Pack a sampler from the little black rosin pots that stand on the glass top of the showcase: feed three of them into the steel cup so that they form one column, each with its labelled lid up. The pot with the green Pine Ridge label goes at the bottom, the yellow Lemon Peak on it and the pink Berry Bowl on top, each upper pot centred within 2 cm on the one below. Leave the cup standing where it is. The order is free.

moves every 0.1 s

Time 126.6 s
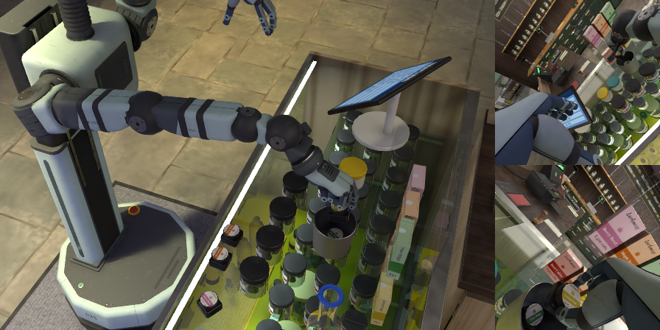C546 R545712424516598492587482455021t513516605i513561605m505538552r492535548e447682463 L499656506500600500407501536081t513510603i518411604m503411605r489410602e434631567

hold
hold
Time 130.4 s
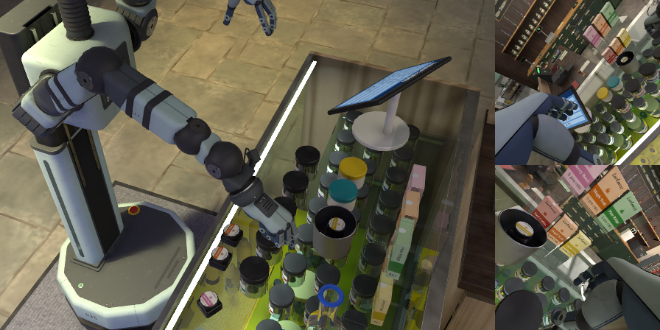C546 R512716404509599494581489443029t513511605i513568606m505536562r492534555e429653460 L499656506500600500407500536081t513510603i518411604m503411605r489410602e435631567

R452502473501506502500
R452502472502506502500t500498500i499502500
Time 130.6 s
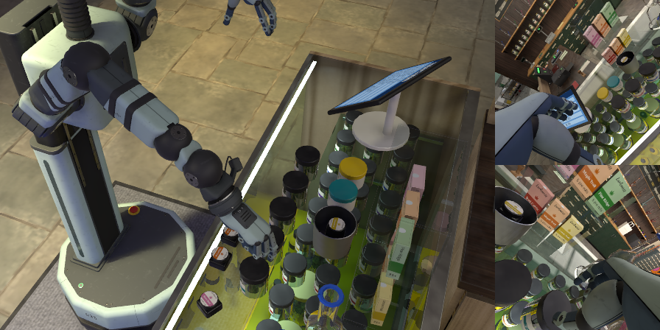C546 R501716398508600495579491439030t513510605i513569606m505536562r492534555e423649458 L499656506500600500407500536081t513510603i518411604m503411605r489410602e435631567

R453503473502506502500t500498500
R456506474501506502500t500498500i500502500
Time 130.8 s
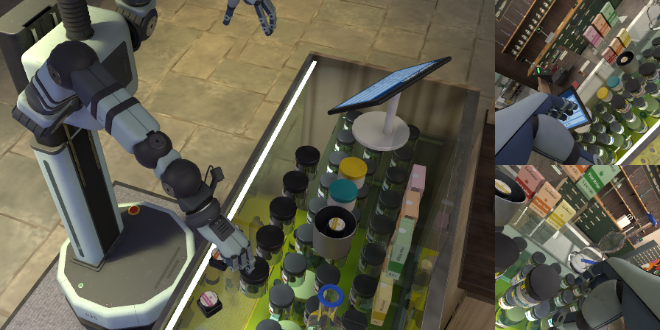C546 R491717392506600496576492436032t512509605i512570606m505536562r492534555e418646455 L499656506500600500407500536081t513510603i518411604m503411605r489410602e435631567

R461512477501505502500
R469518483501504502500
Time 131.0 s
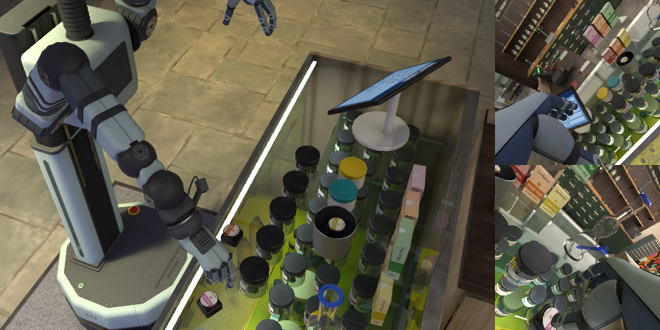C546 R483720387505600496574494433033t512508605i513571606m505536562r492534555e415645452 L499656506500600500407501536081t513510603i518411604m503411605r489410602e435631567

R483520491
R494516498
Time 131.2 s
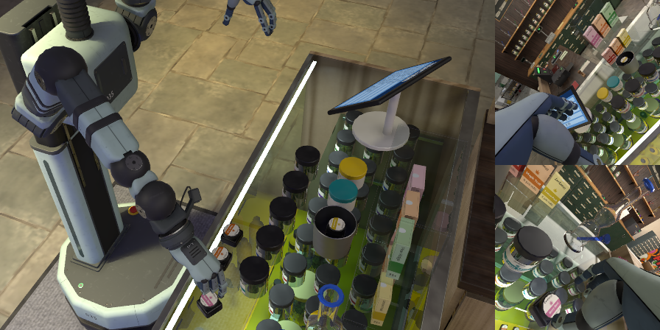C546 R480725385504600497573495432033t512508605i513571606m505536562r492534555e414646450 L499656506500600500407501536081t513510603i518411604m503411605r489410602e435631567

R498508501
hold
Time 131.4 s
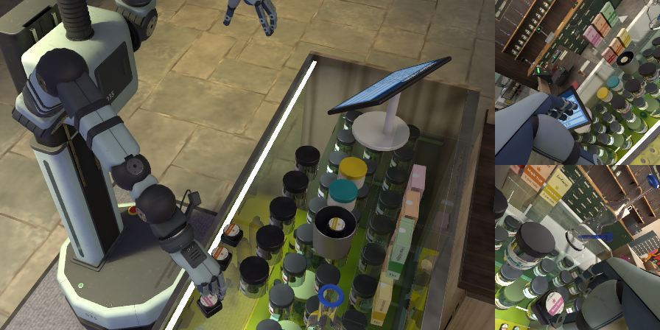C546 R480726385504600497573495432033t512508605i513571606m505536562r492534555e414647450 L500656506500600500407500536081t513510603i518411604m503411605r489410602e435631567

hold
hold
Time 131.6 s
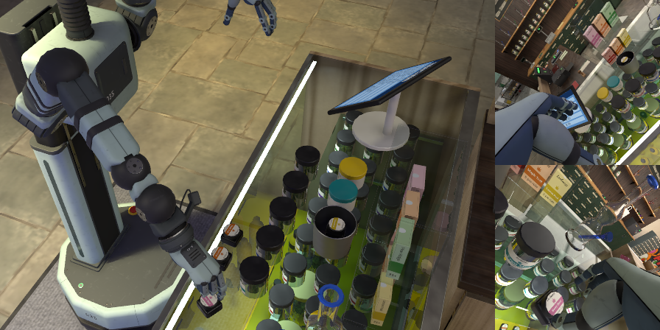C546 R480726385504600497573495432033t512508605i513571606m505536562r492534555e414647450 L499656506500600500407501536081t513510603i518411604m503411605r489410602e435631567

hold
R500507500
